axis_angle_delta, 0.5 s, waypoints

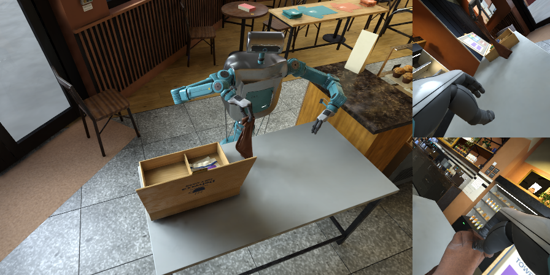R 497 -254 345, 45 23 -87, 77 39 50, 3, tips 14 34 125, 17 52 126, 4 51 126. L 507 208 133, 14 -27 -95, -45 84 -31, 45, tips 15 -17 124, 21 -77 125, 4 -77 125. Base. Camera 1339 -750 1162, -68 21 -70, 31 95 -2

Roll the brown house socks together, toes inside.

right position: 0.9 6.0 -3.0; rotation: -0.18 -0.05 -0.98 0.1; gripper: 0.0; thumb: 0.4 2.6 -1.0; index: 0.3 -1.7 -0.7; middle: 0.0 -0.8 -0.4
left position: 0.1 -0.1 0.0; gripper: 4.5; thumb: 0.0 0.1 0.0; index: 0.0 0.0 0.0; middle: 0.0 0.0 0.0
base: 0.0 0.0 0.0
